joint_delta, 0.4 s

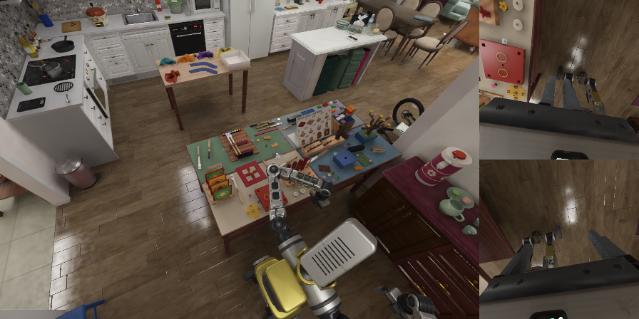R joints 136 65 -125 123 110 -87 52, 350 -270 284, 0 0 -100, 0 -100 0, 110. L joints 111 69 -96 123 104 -97 55, 350 272 283, 0 0 -100, 0 -100 0, 16. Torso joints 452. Base. Camera -301 16 1407, 27 53 -80, 91 -42 3

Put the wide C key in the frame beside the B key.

R501501500502500500501500 L500501500501500500500500 B624510595
